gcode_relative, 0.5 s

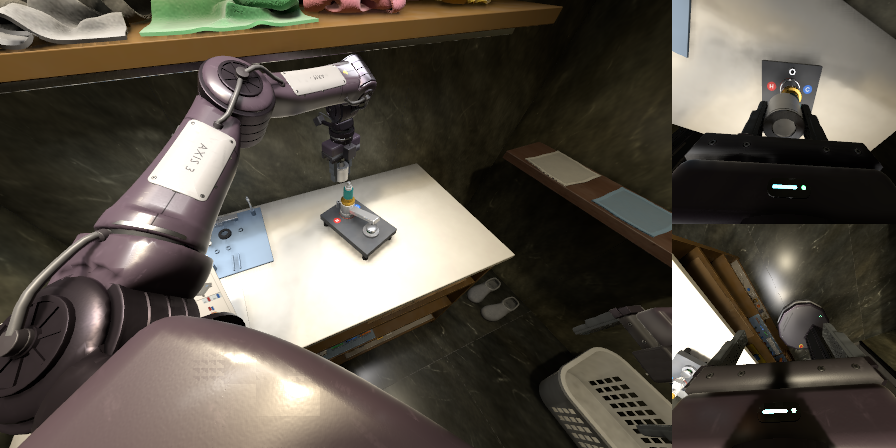R 355 -302 294, 0 0 -100, -87 -50 0, 110. L 641 302 240, -1 0 -100, 95 -32 -1, 47. Base. Camera 124 36 685, 56 31 -77, 48 -88 0

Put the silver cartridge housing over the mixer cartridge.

T1 G91 G1 X0.1 Y-0.3 Z-0.1
T2 G91 G1 X9.3 Y-23.7 Z-14.4 A0.0 B0.0 C0.2 S36.6
